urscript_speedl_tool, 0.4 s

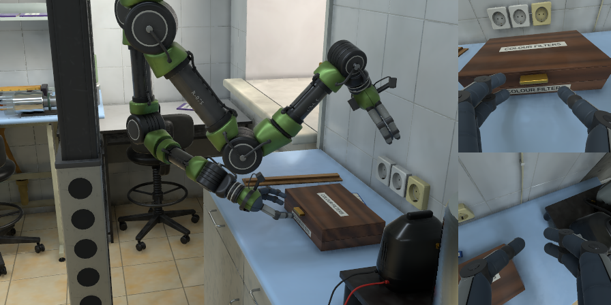R 416 409 1297, 53 80 -28, -13 -24 -96, 25, tips 0 -22 145, 12 20 147, -12 20 147. L 171 679 1436, 91 34 25, 20 17 -96, 66, tips 0 40 146, 12 -46 147, -12 -41 147. Base. Camera 759, 0 33 94, 100 -1 0

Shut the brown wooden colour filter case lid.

speedl(in_tool([-0.001, 0.000, -0.002, 0.00, 0.00, 0.00]), a=5) # right
rq_move(206) # right
set_thumb([0.000, 0.000, 0.000]) # right
set_index([0.000, 0.000, 0.000]) # right
set_middle([0.000, 0.000, 0.000]) # right
speedl(in_tool([0.057, -0.011, -0.136, 0.00, 0.00, 0.00]), a=5) # left
rq_move(129) # left
set_thumb([0.000, 0.000, 0.000]) # left
set_index([0.000, 0.003, 0.000]) # left
set_middle([0.000, 0.000, 0.000]) # left
set_base([0.000, 0.000, 0.000])
